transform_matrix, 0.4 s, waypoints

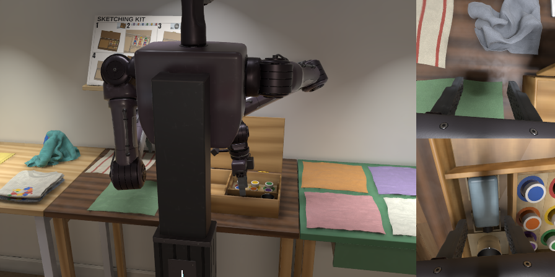R 229 -132 83, 0 -12 -99, 100 -2 0, 50. L 383 215 145, 34 -2 -94, -5 -100 0, 60. Base. Camera -1165 -255 814, 92 16 -36, 17 -99 -1
right matrix: 0.020 1.000 -0.003 0.229 0.992 -0.020 -0.123 -0.132 -0.123 -0.001 -0.992 0.083; gripper: 0.050
left matrix: 0.938 -0.053 0.342 0.383 -0.050 -0.999 -0.019 0.215 0.342 0.001 -0.940 0.145; gripper: 0.060
base: 0.000 0.000 0.000

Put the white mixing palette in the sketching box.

right matrix: 0.142 0.990 0.000 0.249 0.989 -0.142 -0.043 -0.170 -0.043 0.006 -0.999 0.104; gripper: 0.046
left matrix: 0.938 -0.053 0.342 0.383 -0.050 -0.999 -0.019 0.216 0.342 0.001 -0.940 0.144
